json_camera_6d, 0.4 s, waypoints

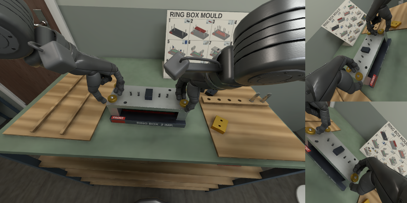R 97 1 332, -2 69 72, -16 -72 68, 35, tips 15 22 125, 24 71 126, 6 72 125, -10 40 66, -21 39 59. L -126 -20 329, -2 69 73, -61 57 -55, 35, tips 15 -22 124, 24 -72 126, 6 -71 126, -10 -40 66, -22 -39 60. Base. Head -4 30. Camera 337, 2 -69 -73
{"right": {"position": [0.097, 0.001, 0.332], "rotation": [-0.986, 0.103, -0.128, -0.163, -0.716, 0.678], "gripper": 0.035, "thumb": [0.015, 0.022, 0.125], "index": [0.024, 0.071, 0.126], "middle": [0.006, 0.072, 0.125], "ring": [-0.010, 0.040, 0.066], "little": [-0.021, 0.039, 0.059]}, "left": {"position": [-0.126, -0.020, 0.329], "rotation": [0.792, 0.455, -0.408, -0.610, 0.566, -0.554], "gripper": 0.035, "thumb": [0.015, -0.022, 0.124], "index": [0.024, -0.072, 0.126], "middle": [0.006, -0.071, 0.126], "ring": [-0.010, -0.040, 0.066], "little": [-0.022, -0.039, 0.060]}, "base": [0.000, 0.000, 0.000], "head": [-0.078, 0.525]}

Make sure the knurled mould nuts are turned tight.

{"right": {"position": [0.094, 0.000, 0.332], "rotation": [-0.900, 0.301, -0.315, -0.435, -0.658, 0.614], "gripper": 0.035, "thumb": [0.015, 0.022, 0.124], "index": [0.024, 0.071, 0.126], "middle": [0.006, 0.072, 0.125], "ring": [-0.010, 0.040, 0.066], "little": [-0.021, 0.039, 0.059]}, "left": {"position": [-0.126, -0.027, 0.324], "rotation": [0.907, 0.319, -0.275, -0.421, 0.651, -0.632], "gripper": 0.035, "thumb": [0.014, -0.022, 0.124], "index": [0.024, -0.072, 0.126], "middle": [0.006, -0.072, 0.125], "ring": [-0.010, -0.040, 0.066], "little": [-0.021, -0.039, 0.060]}, "base": [0.000, 0.000, 0.000], "head": [-0.076, 0.525]}
